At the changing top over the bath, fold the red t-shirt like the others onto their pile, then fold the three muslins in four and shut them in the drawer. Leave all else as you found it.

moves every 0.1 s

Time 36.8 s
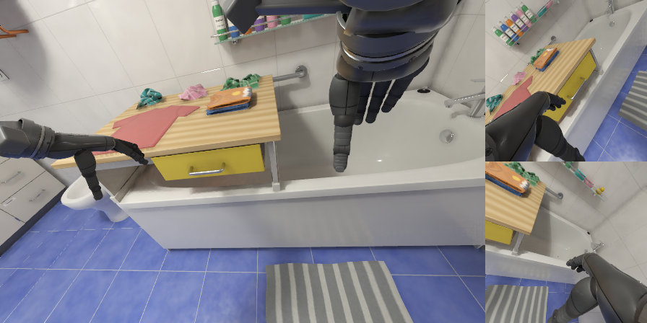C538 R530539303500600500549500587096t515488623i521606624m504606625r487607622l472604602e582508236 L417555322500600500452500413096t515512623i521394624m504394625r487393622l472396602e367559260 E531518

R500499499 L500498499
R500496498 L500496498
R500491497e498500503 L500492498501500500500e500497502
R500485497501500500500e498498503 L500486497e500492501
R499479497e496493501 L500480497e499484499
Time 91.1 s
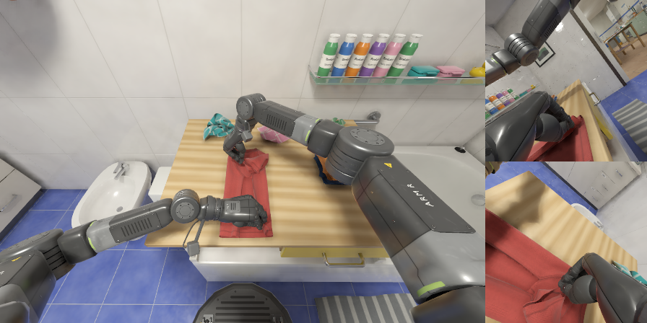C548 R499623363534594498406534506000t514546623i522549625m504547625r487547622l472549609e558563310 L513627301554584503416554496000t513451622i521455624m504448628r488453622l472451609e396601271 E500545

R499502499
R500500499
hold
hold
R501499499
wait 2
R502499499 L502499499
R503499499
hold
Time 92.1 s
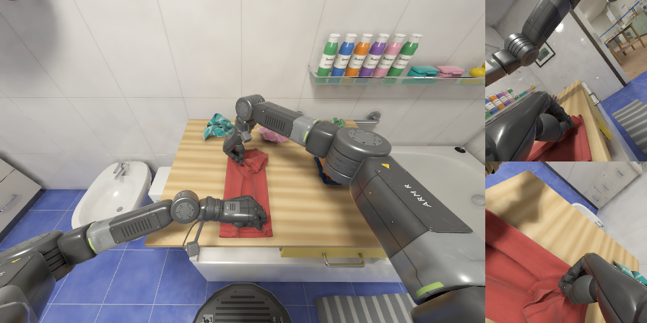C548 R498624363534594498406534505000t514546623i522549625m504547625r487547622l472549609e557563310 L513628301555584502416555496000t513451622i521455624m504448628r488453622l472451609e396601271 E500545

hold
hold
R500501500 L501501499
R498502501 L500502499
R497504501 L500502499
R497503501 L500502499
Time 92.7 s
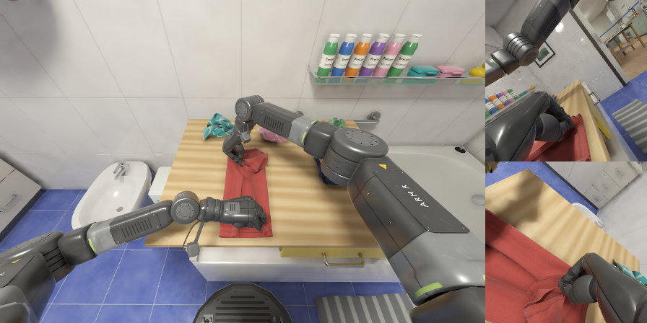C548 R498625364534594498406534505000t514546623i522549625m504547625r487547622l472549609e555564310 L513629301555584502416555496000t513451622i521455624m504448628r488453622l472451609e396601270 E500545

hold
hold
R501499499
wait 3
R501499499t506531482i497480490m501492494r500502500l500501500 Lt507471483i497516492m501514492r500499500l500498500
Rt503512493i499497498m500504498r500508500l499507501 Lt504491495i500499500m500502496r499492500l499492501
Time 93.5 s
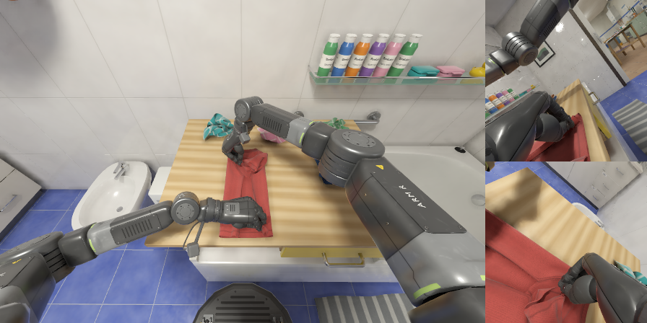C548 R497626364534594498406534505000t514546623i522549625m504547625r487548622l472550609e555564310 L513629301555584502416555496000t513451622i521455624m506447628r488452622l472450609e396601270 E500545

Rt502489500i500514501m500513500r500518500l499518501 Lt502515502i501485502m499490498r500483500l499485501
Rt501479502i500517501m499520501r500519500l500519500 Lt501523503i500480502m498484500r500485500l500484500
Rt501478503m500518502 Lt503527503m500486498r501492499
Rt500486502i499509500l501506499 Lt502517502i499488500m500492499r500493500l501494499
Ri499503499m501504500l501503499 Lt501505500m500499498r500495500l501495499
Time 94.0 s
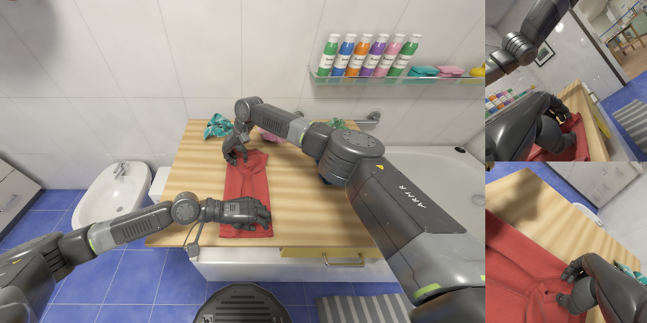C548 R497626364534594498406534505027t515526625i521567626m504568626r487568622l472570610e555564310 L513629301555584502416555496028t515475624i521434626m504431625r488435622l472433609e396602270 E500545

Lt500499500m500501500
hold
hold
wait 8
R501496499 L497493499
R502491499 L492486499
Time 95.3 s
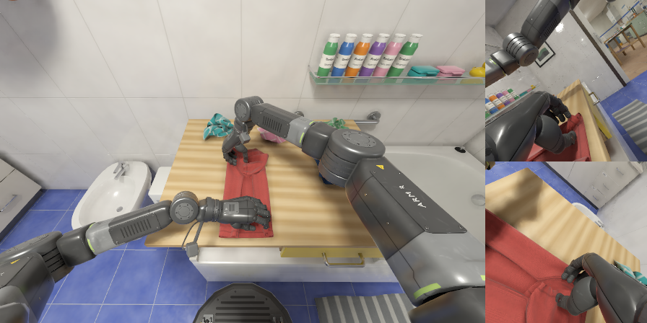C548 R497626364534594498406534505028t515525625i521568626m504569626r487568622l472571609e555564310 L512628301555584502416555496026t515474624i521433625m504433625r488432622l473430609e395601270 E500545

R503485499501500501500 L484479500500498502500
R504481498501500503500 L478475500499496505500
R506479499501501504500 L472473504499494508500
R507479499500502504500 L471474508498492510500
R509481499500503505500 L469476512498491512500
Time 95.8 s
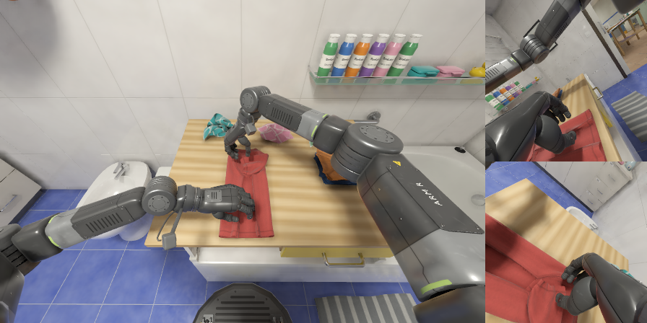C548 R500616364529596498405529507028t515525625i521568626m504569626r487568622l472571609e561561310 L498616304544590505411544487026t515474624i521433625m504433625r488432622l473430609e386590269 E500545

R510482499501503506500 L468478516498491512500e484470502
R512483500501504507500 L467480520497491512500
R513484500501504507500e522495498 L466483524497491512500
R515486500500504506500 L464487527498492512500
R515487500500503506500 L464490528498492511500
